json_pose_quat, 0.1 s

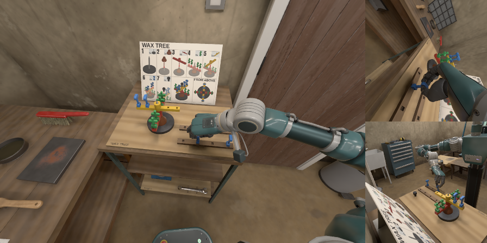R 437 -98 939, 38 -2 -92, 16 99 5, 7, tips 16 38 123, 23 60 125, 6 60 124, -10 40 63, -21 39 57. Camera 131 -10 1375, 66 -5 -75, -8 -100 0
{"arm": {"position": [0.437, -0.098, 0.939], "rotation": [0.194, 0.082, 0.977, 0.009], "gripper": 0.007, "thumb": [0.016, 0.038, 0.123], "index": [0.023, 0.060, 0.125], "middle": [0.006, 0.060, 0.124], "ring": [-0.010, 0.040, 0.063], "little": [-0.021, 0.039, 0.057]}}

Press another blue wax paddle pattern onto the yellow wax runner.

{"arm": {"position": [0.438, -0.098, 0.940], "gripper": 0.000, "thumb": [0.017, 0.053, 0.117], "index": [0.022, 0.052, 0.122], "middle": [0.006, 0.052, 0.121], "ring": [-0.010, 0.040, 0.061], "little": [-0.020, 0.040, 0.055]}}
